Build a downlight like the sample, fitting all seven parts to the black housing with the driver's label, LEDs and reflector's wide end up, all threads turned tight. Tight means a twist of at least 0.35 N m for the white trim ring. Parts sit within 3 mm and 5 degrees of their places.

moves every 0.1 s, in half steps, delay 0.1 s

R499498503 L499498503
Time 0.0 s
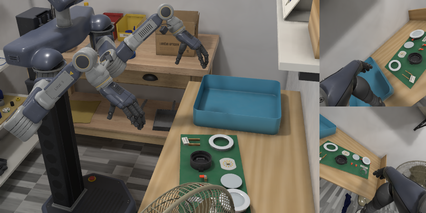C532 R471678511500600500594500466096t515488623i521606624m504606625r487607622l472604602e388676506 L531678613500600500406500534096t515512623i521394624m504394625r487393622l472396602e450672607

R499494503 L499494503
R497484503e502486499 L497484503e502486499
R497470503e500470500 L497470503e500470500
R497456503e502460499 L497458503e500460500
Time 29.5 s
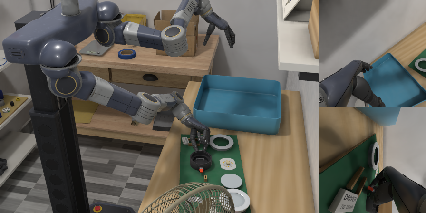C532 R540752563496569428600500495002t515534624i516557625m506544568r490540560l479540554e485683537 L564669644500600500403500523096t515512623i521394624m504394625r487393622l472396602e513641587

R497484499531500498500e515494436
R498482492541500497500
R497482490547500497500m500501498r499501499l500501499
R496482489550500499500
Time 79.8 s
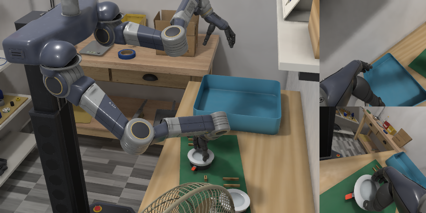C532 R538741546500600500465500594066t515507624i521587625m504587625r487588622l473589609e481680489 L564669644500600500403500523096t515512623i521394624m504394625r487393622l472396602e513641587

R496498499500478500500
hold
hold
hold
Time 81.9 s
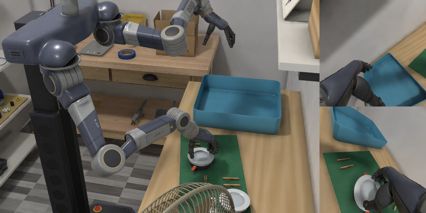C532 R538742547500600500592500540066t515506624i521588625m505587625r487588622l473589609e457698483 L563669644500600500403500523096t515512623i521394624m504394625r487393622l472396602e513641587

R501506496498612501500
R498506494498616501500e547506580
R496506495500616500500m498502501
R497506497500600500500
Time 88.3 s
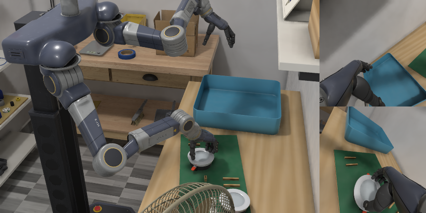C532 R538743547500600500583500556066t515506624i521587625m504588625r487588622l473589609e458696481 L563669644500600500403500523096t515512623i521394624m504394625r487393622l472396602e513641587

R499506498498602501500t500501501
R499506496498608501500
R499506496498610501500t501501501e545504574
R499506496498610501500
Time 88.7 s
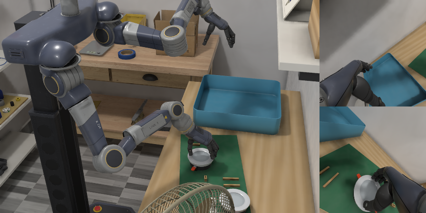C532 R539743547500600500599500485067t514506625i521587625m504587625r487588622l473589609e458705495 L563669644500600500403500523096t515512623i521394624m504394625r487393622l472396602e513641587

R497506497500610500500t501500500
R497506497500610500500t501503500i500498500m500500501e561474583
R495506497498610501500t501508500i500495500m500499500
R495506497498604501500t501511500i500494500m500498500
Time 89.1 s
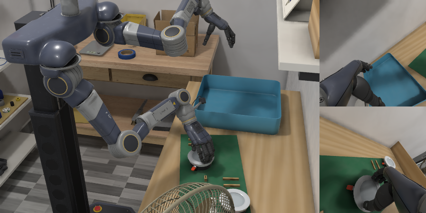C532 R539743546500600500557500418067t514505625i521587625m504586625r487588622l473589609e470701511 L563669644500600500403500523096t515512623i521394624m504394625r487393622l472396602e513641587

R494506500500584500500t501509500i500497500
R493504498500552500500t502506500i500501500m500499500
R494498496500502500500t502503500i500503500
R499492496498456501500t502501500m500501500e486514464
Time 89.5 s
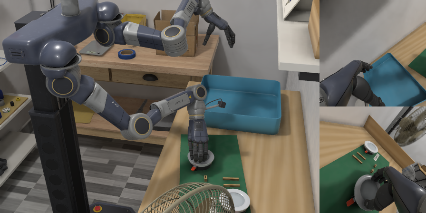C532 R539743547500600500501500400059t513510625i521582625m504586625r487588622l473589609e478695525 L564669644500600500403500523096t515512623i521394624m504394625r487393622l472396602e513641587

R499492496498420501500t501495500i500504500m500502500e473524437
R497496499500402500500t500495500e458532421
R496500501500394500500
R496498501500394500500
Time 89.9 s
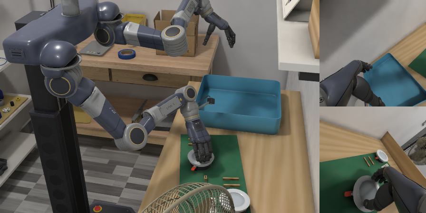C532 R539742546500600499550500414064t515508625i521587625m504587625r487588622l473589609e472700513 L564669644500600500403500524096t515512623i521394624m504394625r487393622l472396602e513641587

R498498501500394500500e443516422
R498500501500394500500
R496500501500394500500e458496429
R498498501500394500500
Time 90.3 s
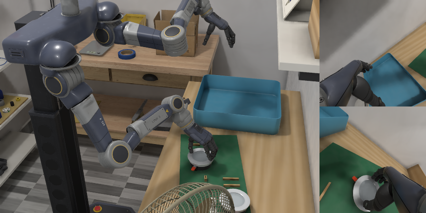C532 R539742547500600499597500477066t515507625i521587625m504587625r487588622l473589609e459705497 L563669644500600500403500523096t515512623i521394624m504394625r487393622l472396602e513641587

R499498498501398502500
R497500499501402502500
R499500498503406501500
R499498496503410501500
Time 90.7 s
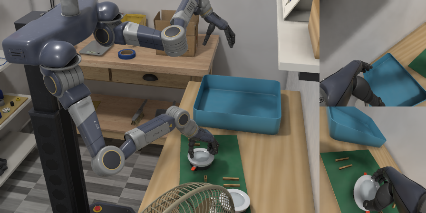C532 R538743547500600498585501552066t515507625i521587625m504587625r487588622l473589609e458699483 L563669644500600500403500523096t515512623i521394624m504394625r487393622l472396602e513641587

R499500498503420501500
R500506500502432499500
R501508502502468499500e523486507
R498506501501516502500
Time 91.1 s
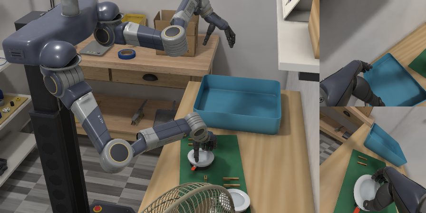C532 R539743547501600499541500591066t515507625i521587625m504587625r487588622l473589609e465691481 L564669644500600500403500523096t515512623i521394624m504394625r487393622l472396602e513641587

R497506499499554503500
R497506499498576501500m500501501
R497506499500586500500
R499506498500588500500t502501500
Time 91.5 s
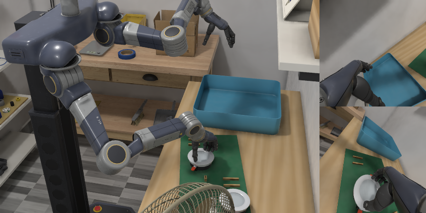C532 R538743547500600499566500575067t514506625i521587625m504588625r487588622l473589609e461693479 L563669644500600500403500523096t515512623i521394624m504394625r487393622l472396602e513641587

R501506497500590500500m499500501
R502506499498596501500
R499506498498596501500e510530564
R499506496500582500500
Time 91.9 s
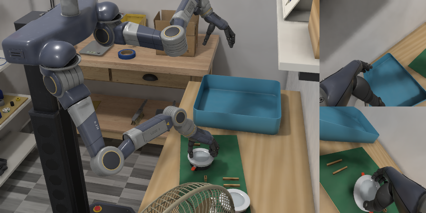C532 R539743547500600500598500518067t515506624i521587625m504587625r487588622l473589609e456703488 L563669644500600500403500523096t515512623i521394624m504394625r487393622l472396602e513641587

R498506494500560500500
R499506496498534501500
Rm499500500
hold
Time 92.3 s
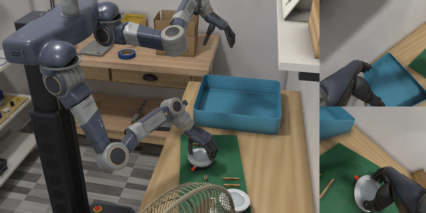C532 R539743547501600500597499475067t515506624i521587625m504588625r487588622l473589609e459705497 L563669644500600500403500523096t515512623i521394624m504394625r487393622l472396602e513641587

Rt502501500
hold
R497512497
R494518496500504500500m499500501
R492522496501512502500t502502500m499500501
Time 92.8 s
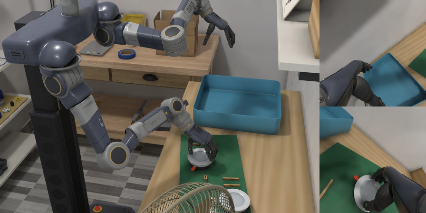C532 R539743547501600499597499474067t515506624i521587625m504587625r487588622l473589609e459705497 L563669644500600500403500523096t515512623i521394624m504394625r487393622l472396602e513641587

R492528496501526502500
R492534496499546503500
R492538494499564503500
R492542494499580503500
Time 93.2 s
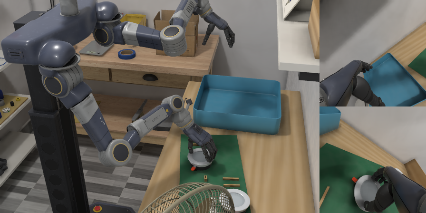C532 R539744547501600500588499453067t512506624i521587625m505588625r487588622l473589609e461705501 L563669644500600500403500523096t515512623i521394624m504394625r487393622l472396602e513641587

R492542494499592503500t506502501
R490542495499594503500t510503502m497498502
R488544495501590502500
R489544497501578504500t514504502
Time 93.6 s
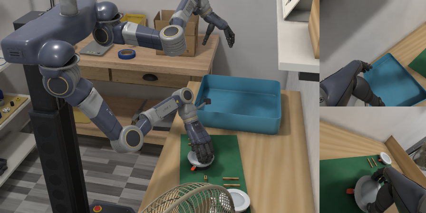C532 R539744547502600499544498410068t503505623i522587625m505588624r487588622l473589609e471701514 L563669644500600500403500524096t515512623i521394624m504394625r487393622l472396602e513641587

R487542498501566504500t516505502m496498502
R485542499501550504500t518505502
R480542498501536504500t521505502i499501501m495496503
R482542497501522502500t523505502i499500501m495495503
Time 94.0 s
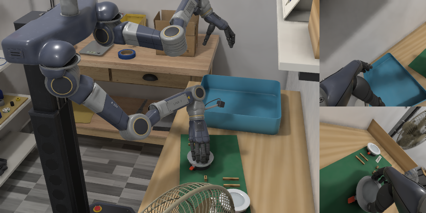C532 R540744547501600499508499400068t503506623i521587625m506590624r487588622l473589609e477696525 L563669644500600500403500524096t515512623i521394624m504394625r487393622l472396602e513641587

Rt523505502m495495503
Rt524505501m495495502
Rt525506501
R491538499t526499500i499507499m495503502r500506500l500506498
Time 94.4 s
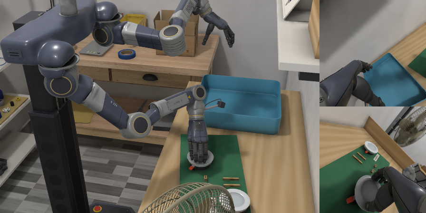C532 R539744547501600499504499400067t510506624i521588626m504588625r487588622l473589609e477695526 L563669644500600500403500524096t515512623i521394624m504394625r487393622l472396602e513641587

R492518496503502503500t526497500i499508499m496505502r500507500
R494496496503498503500t525496499i500507499m496506502l500505498
R497480497503500501500t515496499i501502500m497508502r500502500
R496466499t499496500i501499500m497508500
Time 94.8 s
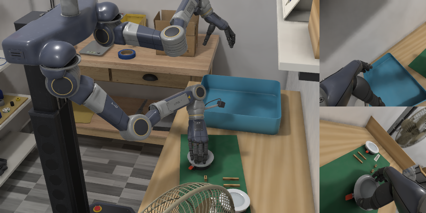C532 R539743547499600500507501400076t535503624i520595625m500591627r487595622l473595607e477696525 L564669644500600500403500523096t515512623i521394624m504394625r487393622l472396602e513641587

R492462501501502497500t486497501m501502499e486508523
R490466495t483498500m502500498e465524549
R489472493t487499500m503499499e456528567
R490478489498502501500t491500500m503499499e459520568
